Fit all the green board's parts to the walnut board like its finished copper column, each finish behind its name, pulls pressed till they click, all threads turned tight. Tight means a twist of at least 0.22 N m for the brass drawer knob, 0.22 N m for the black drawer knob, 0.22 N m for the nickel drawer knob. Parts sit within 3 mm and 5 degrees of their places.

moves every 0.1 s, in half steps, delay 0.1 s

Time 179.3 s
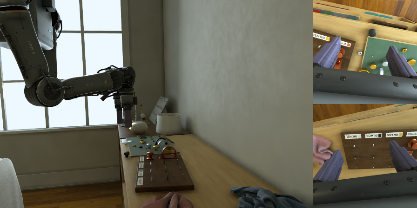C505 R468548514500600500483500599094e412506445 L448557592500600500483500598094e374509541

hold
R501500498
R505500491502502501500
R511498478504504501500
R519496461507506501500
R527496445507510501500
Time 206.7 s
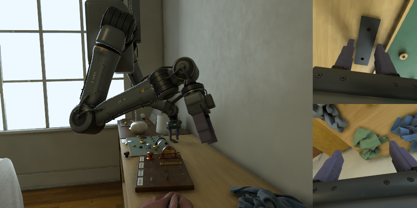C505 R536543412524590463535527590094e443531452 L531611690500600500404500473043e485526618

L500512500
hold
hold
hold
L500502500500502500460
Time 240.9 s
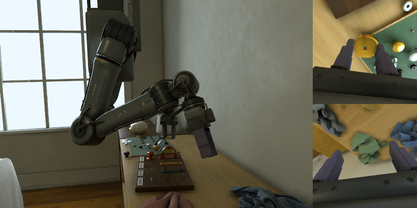C505 R536553412524590463535527590094e443540452 L519587613500600500410500544045e434542587

L501508618501460498500
L487510616502460501500
L473508615502460501500
L461506610503460500500
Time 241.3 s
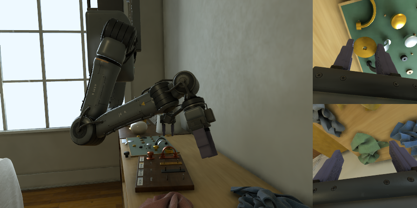C505 R536553412524590463535527590094e443541452 L516588638500600499401500515045e444545587

L446508603503462500500
L436508600502464501500
L430506595500466500500
L425506591500466500500
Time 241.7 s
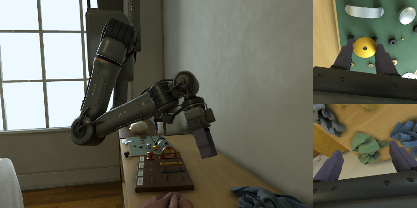C505 R536553412524590463535527590094e443541452 L503590660500600499401500487045e450546589

L420508587502466501500
L420506587502466501500
L423506584502468501500
L429506579502470501500
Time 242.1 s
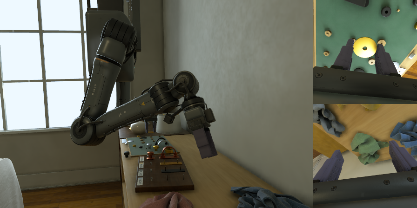C505 R536553412524590463535527590094e443541452 L485591679500600499407500463045e454545596

L441504568502476501500
L453504554502480501500
L467502537502486501500
L477502525500490500500
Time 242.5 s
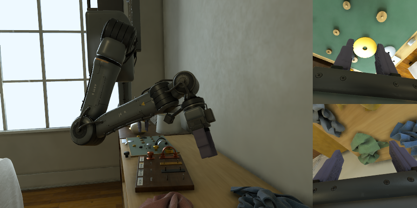C505 R536553412524590463535527590094e443541452 L474592691500600500414500449045e456544604

L487502513
hold
hold
hold
L500510500
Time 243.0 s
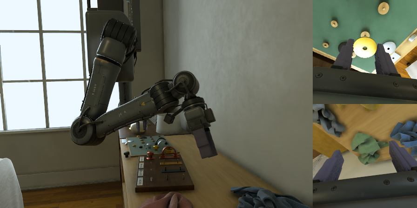C505 R536553412524590463535527590094e443540452 L472592693500600500415500447045e456544606

L500522500
L501528498
L500530500
L500532500
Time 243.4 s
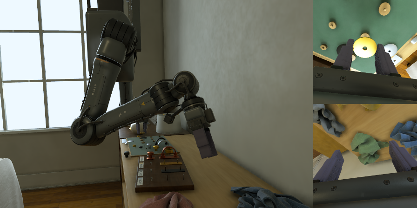C505 R536553412524590463535527590094e443540452 L472597692500600499415500447045e459544605

L500530500
L500526500
L500520500
L499510502
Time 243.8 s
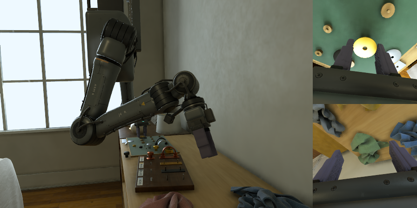C505 R536553412524590463535527590094e443540452 L472604693500600500415500447045e461544605

hold
L500500500
hold
hold
L500504500
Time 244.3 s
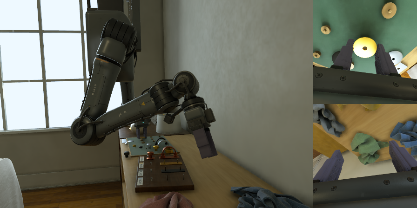C505 R536553412524590463535527590094e443540452 L472605693500600500415500447045e461544605

L500508500
L500510500
L500510500
L500510500
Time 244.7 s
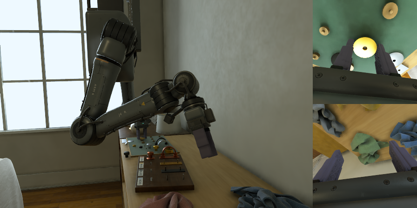C505 R536553412524590463535527590094e443540452 L472607693500600500415500447045e462544605

L500508500
L500504500
hold
L500504500
hold
L500500500
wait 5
L500500500500500500515
hold
hold
hold
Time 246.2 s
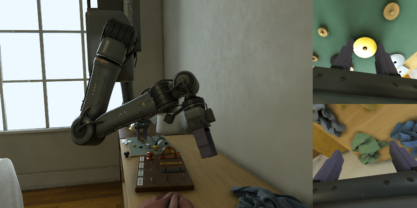C505 R536553412524590463535527590094e443541452 L472608693500600500415500447045e462544605

hold
hold
hold
hold
L500482500
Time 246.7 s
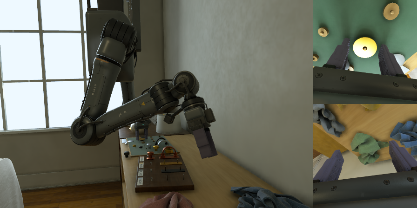C505 R536553412524590463535527590094e443540452 L472608693500600500415500447060e462544605

L501464498502504501500
L501468498505524507500
L501482498507544511503
L498492499507558516500
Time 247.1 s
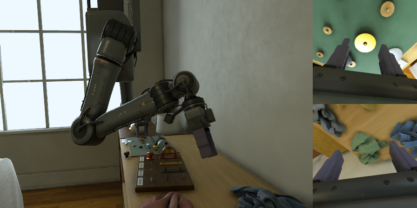C505 R536553412524590463535527590094e443540452 L472602692497600503409498458060e457545603

L499494502509568520500
L497494503508572522500
L497494503504570524500
L497492503501570527500
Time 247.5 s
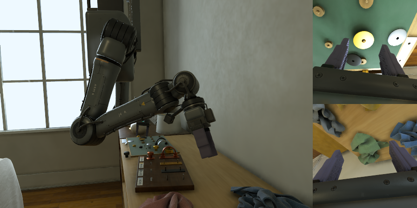C505 R536553412524590463535527590094e443540452 L472600693484598513402483509063e445544602

L499494502500568528500
L499494502496566530500
L499494502495566532500
L499492502493566533500
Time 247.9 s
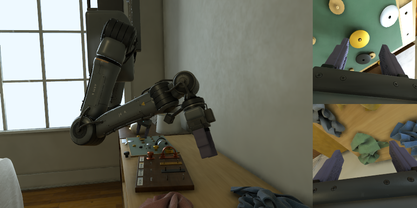C505 R536553412524590463535527590094e443541452 L472599693472593523426463556063e432539608

L500494500489564535500
L500494500487562538500
L500494500485562540500
L499494502484560541500
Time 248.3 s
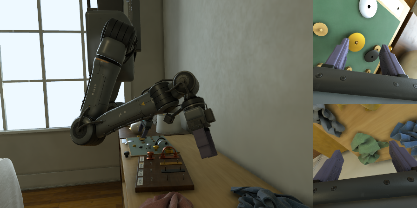C505 R536553412524590463535527590094e443541452 L472597693460585533475455586063e425533619

L499494502481558542500
L499494502480556543500
L500496500479552545500
L500496500477550546500
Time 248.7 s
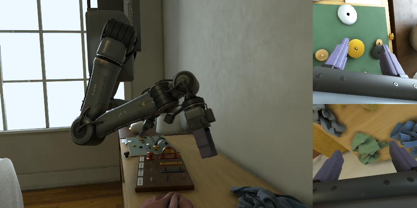C505 R536553412524590463535527590094e443541452 L471596693450575542529469590063e424528629

L502496501477546543500
L500502500481534536500
L501510498487524525500
L503518497493512515500
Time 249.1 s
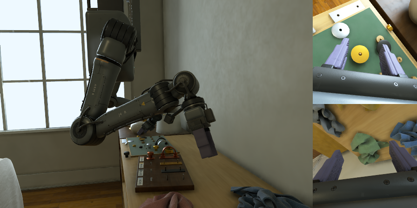C505 R536553412524590463535527590094e443540452 L471596693442566548561496579063e428526634

L501524498
L502516501
hold
L500500500
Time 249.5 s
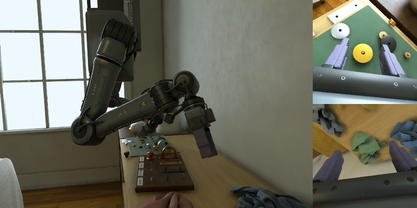C505 R536553412524590463535527590094e443540452 L471600693441564549564500577063e430526635

hold
L498502499
L499512502
L497520503500502500500
L497522503
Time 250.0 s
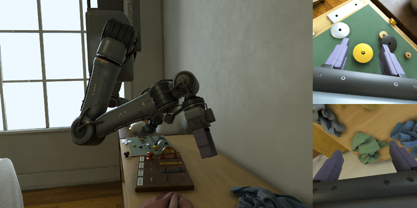C505 R536553412524590463535527590094e443540452 L471602693441564549564500577063e430526636

L496522502
L496520502
L497514503
L499508502
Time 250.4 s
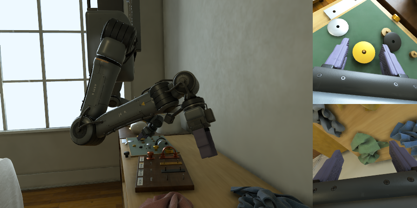C505 R536553412524590463535527590094e443540452 L470606694441564549564500577063e432525637

hold
hold
L500498500498500499460
L500500500498500499460
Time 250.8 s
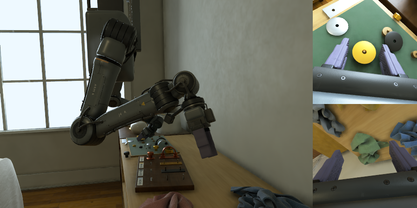C505 R536553412524590463535527590094e443540452 L470607694441564549564500576063e432526637

L500500500500500500460
hold
L500500500500500500460
L500500500500500500490
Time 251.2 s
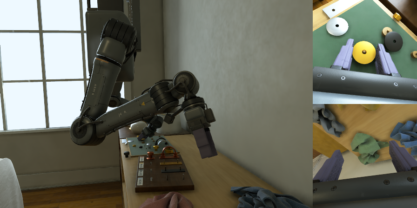C505 R536553412524590463535527590094e443540452 L470607694441565549564500576045e432526637

L500500500500500500490
L500500500500500500490
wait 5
L500482500
L499466502501500496500
L494466508504496480500
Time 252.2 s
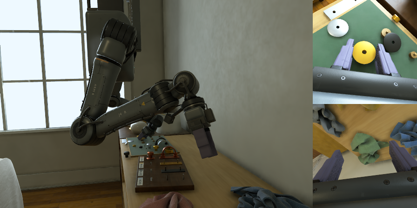C505 R536553412524590463535527590094e443540452 L470603694443565549565499576045e429525636

L488472511508490462500
L487484513509486442500
L489496517510484428500
L489500520507480423500
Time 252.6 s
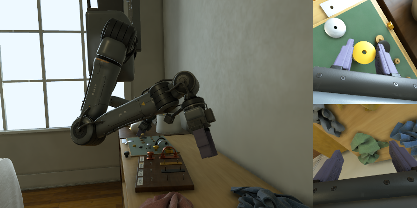C505 R536553412524590463535527590094e443541452 L468599697468581549550470581045e414523626

L489498520502478422500
L488498518500478422500e497538394
L488498518497478422500e515532419
L486496520491478423500e524526449
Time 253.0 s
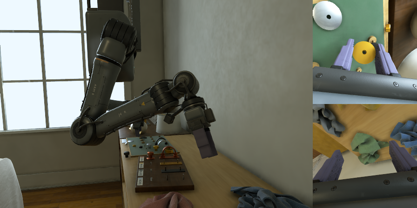C505 R536553412524590463535527590094e443540452 L465599702512587547510452587045e412530604

L487496515486478423500
L489496514481480422500
L487494515477482424500
L490494515476484428500
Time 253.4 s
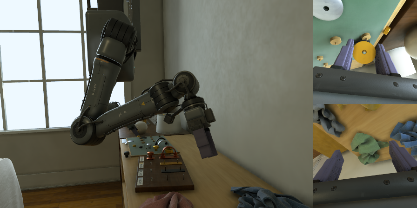C505 R536553412524590463535527590094e442540452 L462598705553574541471470591045e416533604

L494496513475486436500
L492506509480492449500
L490516510485496464500
L492522506493498484500
